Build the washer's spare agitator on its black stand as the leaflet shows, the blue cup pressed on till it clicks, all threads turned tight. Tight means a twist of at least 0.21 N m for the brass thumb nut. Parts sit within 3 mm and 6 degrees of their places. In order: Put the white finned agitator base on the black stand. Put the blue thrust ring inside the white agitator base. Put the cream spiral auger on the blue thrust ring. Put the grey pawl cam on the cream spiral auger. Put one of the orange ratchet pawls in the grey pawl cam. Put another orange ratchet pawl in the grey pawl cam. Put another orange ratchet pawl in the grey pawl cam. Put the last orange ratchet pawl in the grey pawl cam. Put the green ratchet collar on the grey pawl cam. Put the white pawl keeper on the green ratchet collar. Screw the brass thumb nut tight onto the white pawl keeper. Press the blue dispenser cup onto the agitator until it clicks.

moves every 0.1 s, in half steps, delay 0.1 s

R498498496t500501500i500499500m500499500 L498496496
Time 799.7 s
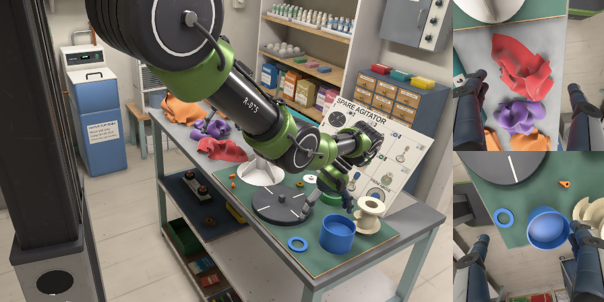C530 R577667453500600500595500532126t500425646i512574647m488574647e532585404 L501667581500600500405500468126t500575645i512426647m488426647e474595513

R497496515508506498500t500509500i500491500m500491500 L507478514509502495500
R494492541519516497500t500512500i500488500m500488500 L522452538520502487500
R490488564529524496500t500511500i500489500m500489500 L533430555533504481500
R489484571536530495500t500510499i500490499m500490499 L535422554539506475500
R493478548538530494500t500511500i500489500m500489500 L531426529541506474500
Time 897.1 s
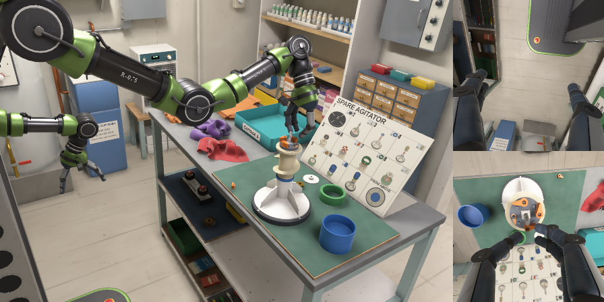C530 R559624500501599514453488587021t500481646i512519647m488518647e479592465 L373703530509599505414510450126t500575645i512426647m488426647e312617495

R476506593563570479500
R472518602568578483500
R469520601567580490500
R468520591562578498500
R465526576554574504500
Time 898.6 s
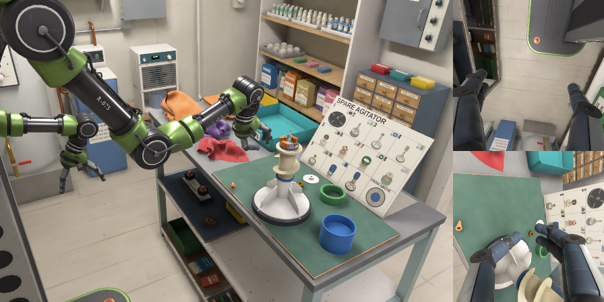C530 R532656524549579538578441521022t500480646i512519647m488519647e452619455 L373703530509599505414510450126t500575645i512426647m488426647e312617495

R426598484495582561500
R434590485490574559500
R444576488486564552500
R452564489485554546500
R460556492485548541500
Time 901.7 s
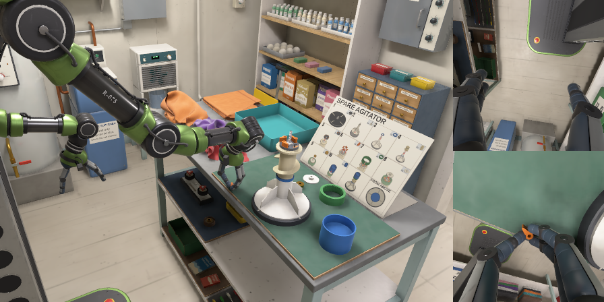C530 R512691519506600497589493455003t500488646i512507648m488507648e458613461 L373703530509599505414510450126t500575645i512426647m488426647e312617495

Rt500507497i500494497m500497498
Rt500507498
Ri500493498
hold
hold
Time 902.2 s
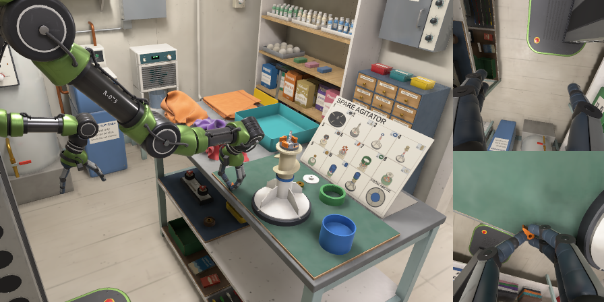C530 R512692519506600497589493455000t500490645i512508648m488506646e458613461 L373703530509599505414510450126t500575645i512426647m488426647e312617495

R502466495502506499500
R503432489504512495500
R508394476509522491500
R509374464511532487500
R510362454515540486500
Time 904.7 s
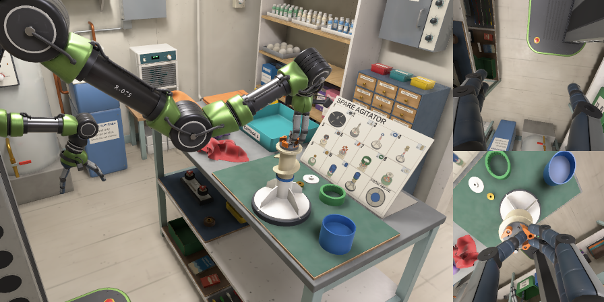C530 R557627489500600493497493400000t500490645i512508648m488506646e480600449 L373703530509599505414510450126t500575645i512426647m488426647e312617495

hold
hold
hold
hold
R496498502
hold
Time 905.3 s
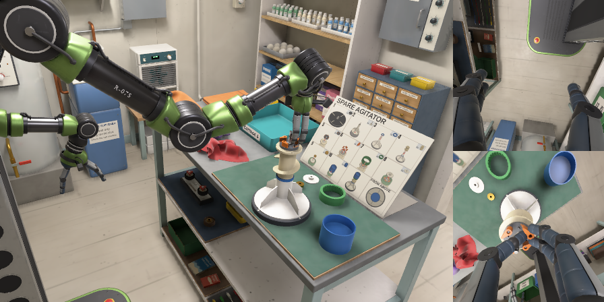C530 R557627489500600493497493400000t500490645i512508648m488506647e480600449 L373703530509599505414510450126t500575645i512426647m488426647e312617495

R496498502
hold
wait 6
R496498502500502500500
R496500505500504500500
R494504505500504500500
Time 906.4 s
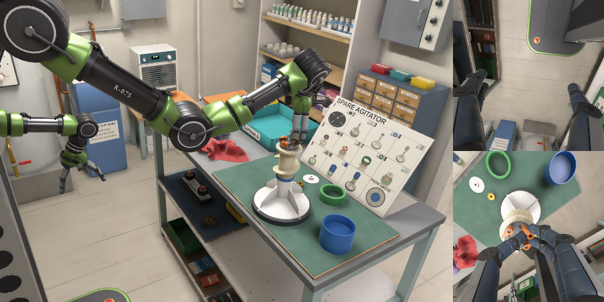C530 R557627490500600493496493400000t500490645i512508648m488506647e480600449 L373703530509599505414510450126t500575645i512426647m488426647e312617495

R496506505500504500500
R496508502
R498510501
hold
hold
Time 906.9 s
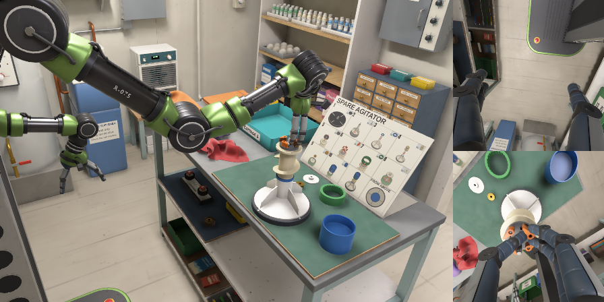C530 R556629490499600493494493400000t500490645i512508648m488506647e479601449 L373703530509599505414510450126t500575645i512426647m488426647e312617495

hold
hold
R497502499
R497506499t500503499i500494497
R497506499t500501500i500498499m500499500
Rt500499500i500501500m500501500
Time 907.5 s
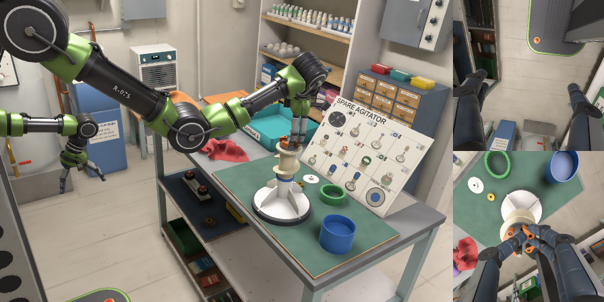C530 R557629490500600493494493400000t500490645i512508648m488507647e479601449 L373703530509599505414510450126t500575645i512426647m488426647e312617495

Rt500497500i500502500m500502500
Rt500496500i500503500m500504500
Rt500494501i500504500m500505500
Rt500492501i500506499m500508499
Rt500491501m500508499
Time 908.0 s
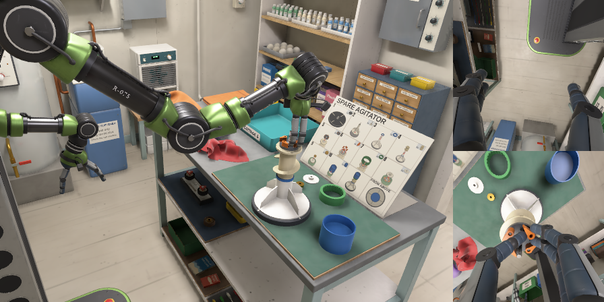C530 R557630490500600493494493400008t500488645i512513648m488512647e479601449 L373703530509599505414510450126t500575645i512426647m488426647e312617495

Rt500491501i500502499m500504499
Rt500496501m500501500
Rm500499500
R496498502i500499500
R496496502m500499500
R497490499
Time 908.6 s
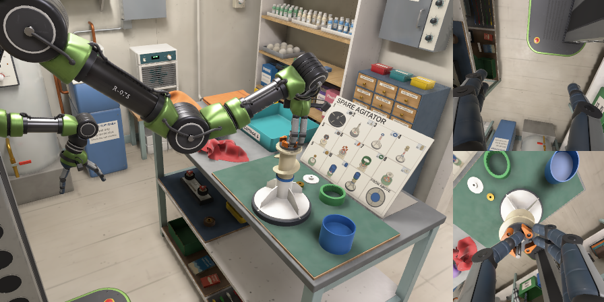C530 R556630490500600493494493400015t500483645i512515647m488515646e479601449 L373703530509599505414510450126t500575645i512426647m488426647e312617495

R499482498
R500474496
R499466494t500493501i500505500m500505501
R500456496t500486500i500514500m500513500
R496450500t500480499i500522499m500521500
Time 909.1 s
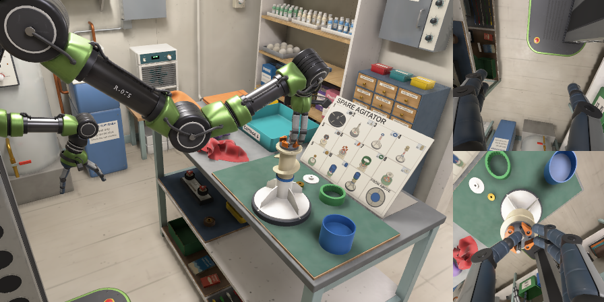C530 R557626490500600493495493400018t500480646i512515647m488515646e480600449 L373703530509599505414510450126t500575645i512426647m488426647e312617495

R482452518i500520500m500520500
R466458535
R468472534t500497500
R477484521
Rm500501500
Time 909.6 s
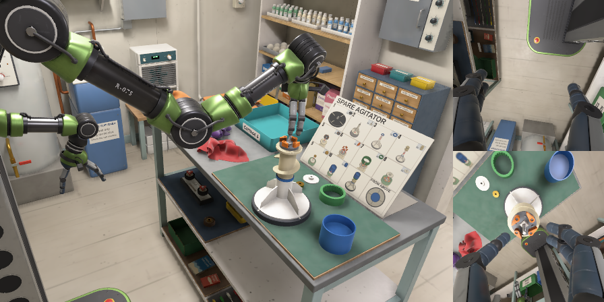C530 R553618493500600493495493400060t500461645i512537647m488537647e480599452 L373703530509599505414510450126t500575645i512426647m488426647e312617495

hold
hold
hold
hold
R497476504494484485500t500508500i500491500m500491500
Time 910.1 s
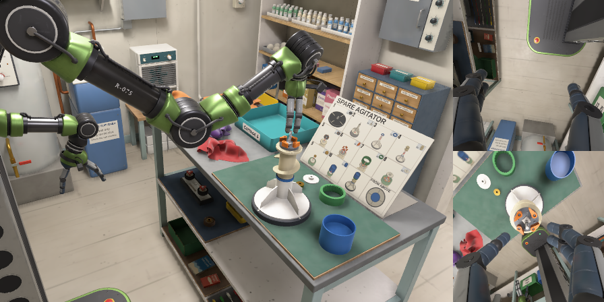C530 R552617494500600493494493400060t500461646i512538647m488538647e480599452 L373703530509599505414510450126t500575645i512426647m488426647e312617495

R496458506487468471500t500512500i500488500m500488500
R494460510480446452500t500512500i500488500m500488500
R491478514473432442500t500512500i500487500m500487500
R489496514468420438500t500512500i500487500m500487500
R491502514465416437500t500507500i500494500m500494500
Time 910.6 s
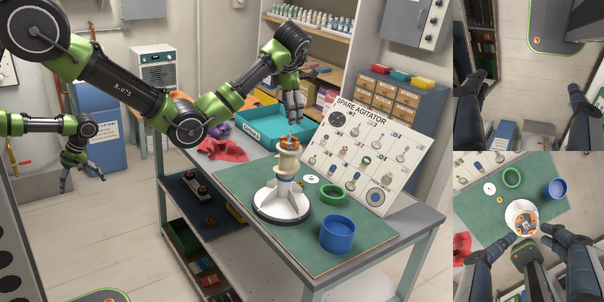C530 R553612495524596487516483403036t500473646i512526647m488526647e476602455 L373703530509599505414510450126t500575645i512426647m488426647e312617495

R494506510462412439500t500509497i500493498m500493498
R495508507458410441500t500503500i500496500m500496500
R496510505456408446500t500508497i500493498m500493498
R495510503454408450500t500516493i500486495m500486495
R496510500451406453500t500501500i500498500m500498500
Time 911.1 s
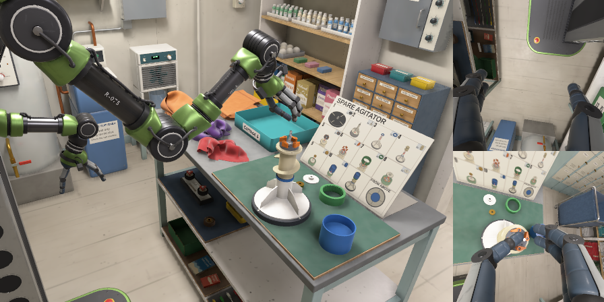C530 R553613498568573494553446435014t500484645i512515646m488515646e463613455 L373703530509599505414510450126t500575645i512426647m488426647e312617495

R496510500449406457500t500508497i500493497m500493497
R499508498447406462500t500491505i500506503m500506503
R500508500445404468500t500494503
R502508499442404471500
R502508499441404477500
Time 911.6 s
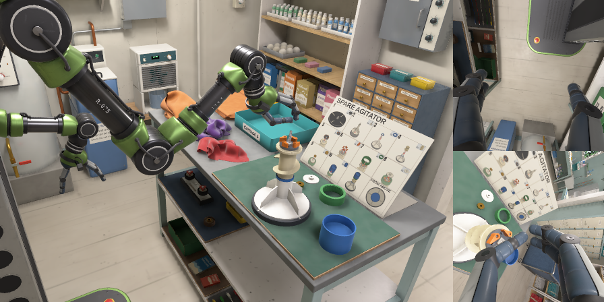C530 R553615499581552526553415504009t500487645i512512646m488512646e455619449 L373703530509599505414510450126t500575645i512426647m488426647e312617495

R502508499438404480500
R502506499438404485500
R502504499436404490500
R504504500436406493500
R506500499434406498500
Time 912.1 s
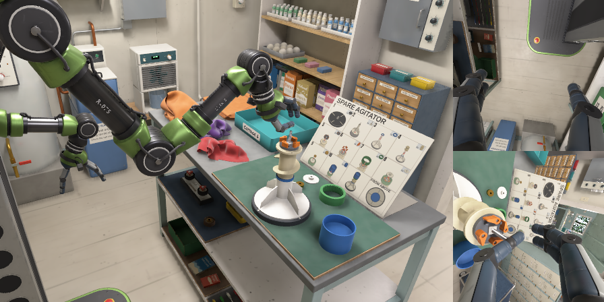C530 R554617499561560552518426565012t500485645i512513646m488513646e460616449 L373703530509599505414510450126t500575645i512426647m488426647e312617495

R509498500431406502500
R511490499431408506500
R513486498429410512500
R514482497430410516500
R514484497429412519500
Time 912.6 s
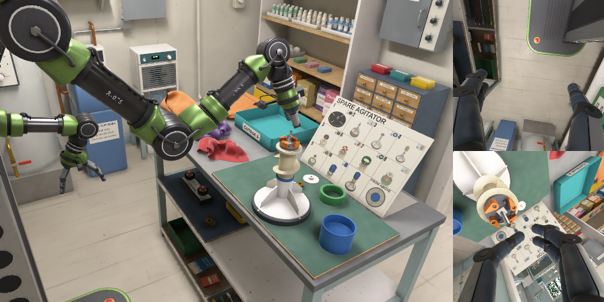C530 R555617499529583548472459587012t500485645i512513646m488513646e469608455 L373703530509599505414510450126t500575645i512426647m488426647e312617495

R514496497430416522500
R513512498433422523500
R508534498451442518500
R504548498470466511500
R499542498486484503500
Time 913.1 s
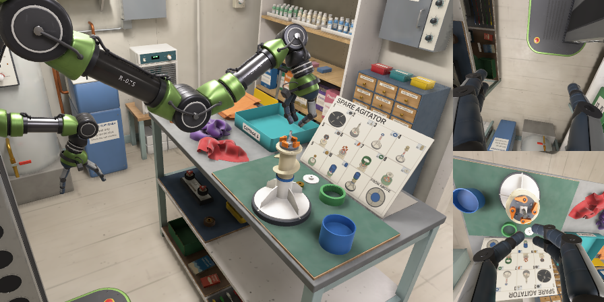C530 R558619498496599509428491569012t500485645i512513646m488514646e478593465 L373703530509599505414510450126t500575645i512426647m488426647e312617495

R499526498
hold
R499502498500500500500
hold
hold
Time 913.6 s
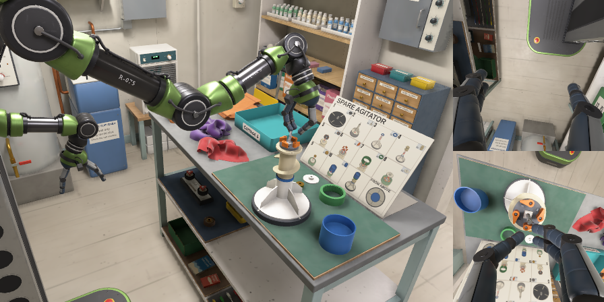C530 R558624498495600505425493566012t500485645i512513646m488514646e478594465 L373703530509599505414510450126t500575645i512426647m488426647e312617495

R497498499
hold
hold
R499510498
R499522498
R499532498
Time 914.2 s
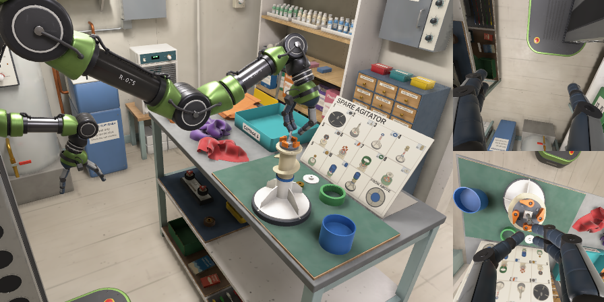C530 R558624498495600505425493566012t500485645i512513646m488514646e478594465 L373703530509599505414510450126t500575645i512426647m488426647e312617495

R499532498
R501522502
R500512504
R500502504
hold
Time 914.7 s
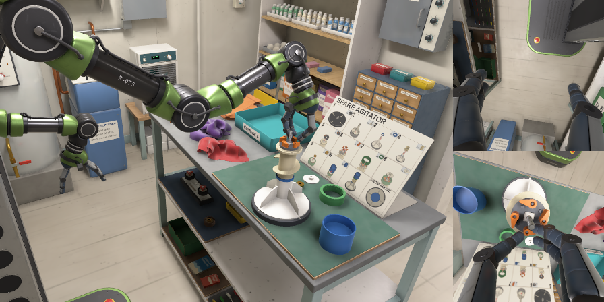C530 R559629499494600505425493566012t500485645i512513646m488514646e477595465 L373703530509599505414510450126t500575645i512426647m488426647e312617495

hold
hold
hold
hold
hold
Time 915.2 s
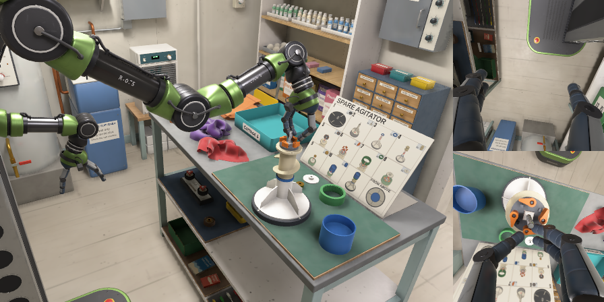C530 R559629499494600505425493566012t500485645i512513646m488514646e477595465 L373703530509599505414510450126t500575645i512426647m488426647e312617495

hold
R497494499
R497486499
R497474499t500496500i500505500m500505500
R497452499t500487500i500514500m500513500
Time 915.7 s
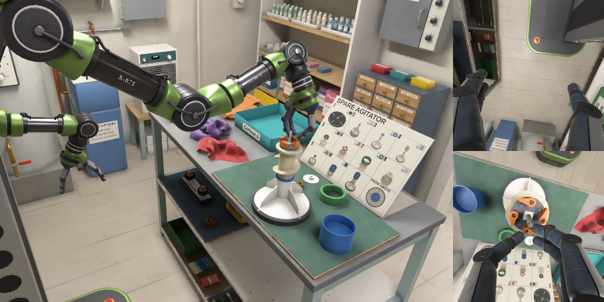C530 R559628499495600505425493566012t500485645i512514646m488514646e477595465 L373703530509599505414510450126t500575645i512426647m488426647e312617495

R499436498t500482500i500519500m500519500
R499436498
R495450496t500498500i500502500m500502500
R480472483t500495500i500505500m500505500
R466488473t500493500i500507500m500507500
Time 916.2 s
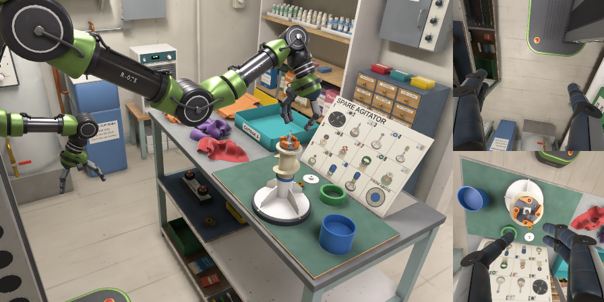C530 R558617499495600505425493566043t500469645i512529647m488529647e479592466 L373703530509599505414510450126t500575645i512426647m488426647e312617495

R466498473
hold
R489498492
hold
hold
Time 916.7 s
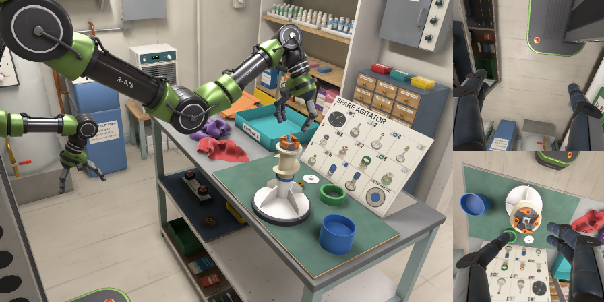C530 R554617495495600505425493566059t500461645i512537647m488537647e477596464 L373703530509599505414510450126t500575645i512426647m488426647e312617495

hold
hold
Rt500496500i500504500m500504500
Rt500487500i500513500m500513500
Rt500480500i500520500m500521500
hold
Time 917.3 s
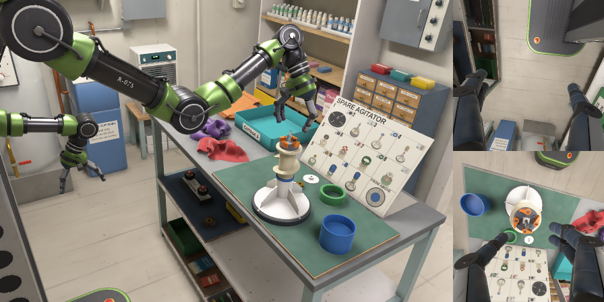C530 R554617495495600505425493566080t500451646i512548647m488548647e477596464 L373703530509599505414510450126t500575645i512426647m488426647e312617495

hold
hold
Ri500502500m500501500
hold
hold
hold
hold
R499500498
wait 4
B505504500
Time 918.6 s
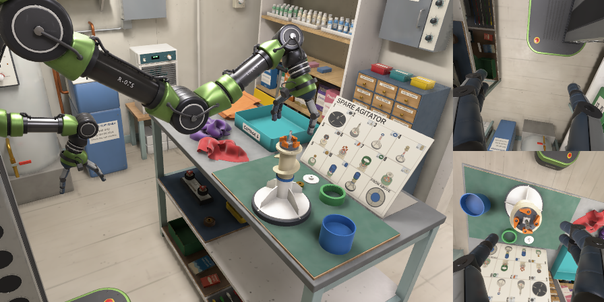C530 R554618495494600505425493566101t500441645i512558647m488558647e477596464 L373703530509599505414510450126t500575645i512426647m488426647e312617495

B515510500
B526516500
B535522500
B543528500
B549531501
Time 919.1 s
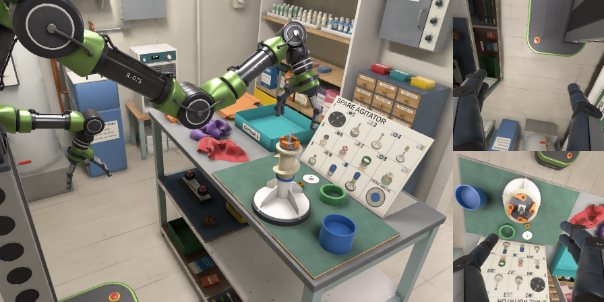C530 R561617507495600505425493566101t500441645i512558647m488558647e485596480 L379703542509599505414511450126t500575645i512426647m488426647e320617511

B553533501
B554534500
B552533500
R495496496 B548531500
B543528500
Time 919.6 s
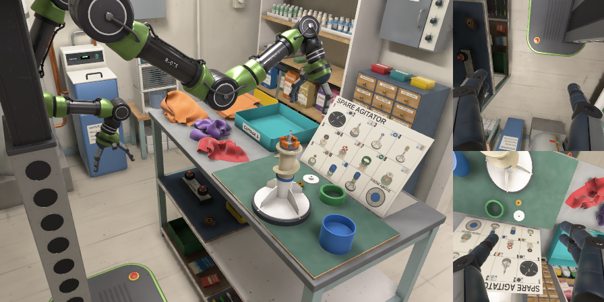C530 R575618536494600505425493566101t500441645i512558647m488558647e497596504 L393703571509599505414510450126t500575645i512426647m488426647e333617535

B536523500
B527517500
B517510500
hold
hold
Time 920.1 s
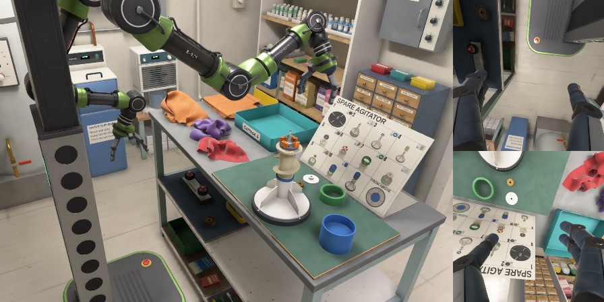C530 R585618555494600504425493566101t500441645i512558647m488558647e507597523 L403703590509600505414510450126t500575645i512426647m488426647e342617554

hold
hold
hold
hold
hold
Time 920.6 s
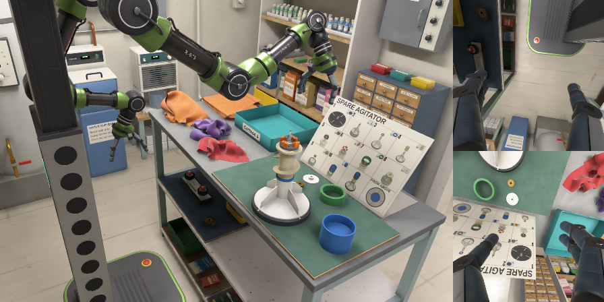C530 R584617553495600505425493566101t500441645i512558647m488558647e507596522 L402703588509599505414510450126t500575645i512426647m488426647e342617554

hold
hold
hold
hold
hold
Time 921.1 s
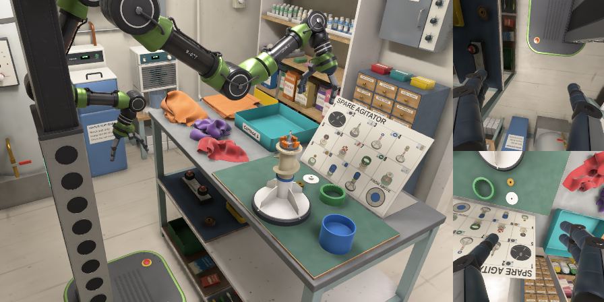C530 R584617554495600505425493566101t500441645i512558647m488558647e507596522 L403703589509599505414510450126t500575645i512426647m488426647e342617554

R500506496498498501500
R507534474495486503500
R515568447489472505500
R522596428485460506500
R525608417483456506500
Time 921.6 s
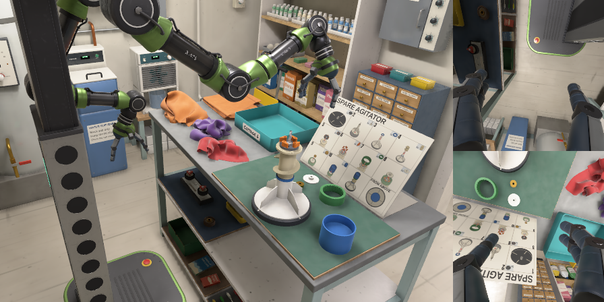C530 R586624549492600500419493559101t500441645i512558647m488558647e506599519 L403703589509599505414510450126t500575645i512426647m488426647e342617554

R526614415482456505500
R525616413482458505500
R525618413483460502500
R525616413482462500500
R525618413482460500500
